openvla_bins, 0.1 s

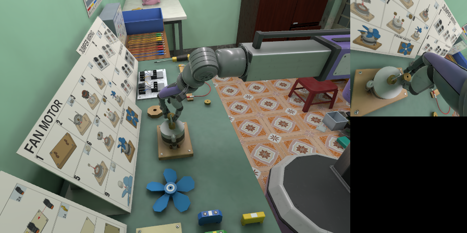R -14 -5 703, 7 77 64, -82 -32 47, 17, tips 15 31 122, 24 63 123, 5 63 123, -8 29 70, -16 30 60. Base. Camera 538, -7 -76 -65

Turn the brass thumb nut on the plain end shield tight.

128 128 128 129 136 134 7 126 122 130 129 131 129 128 131 129 128 129 130 128 128 129 128 128 128
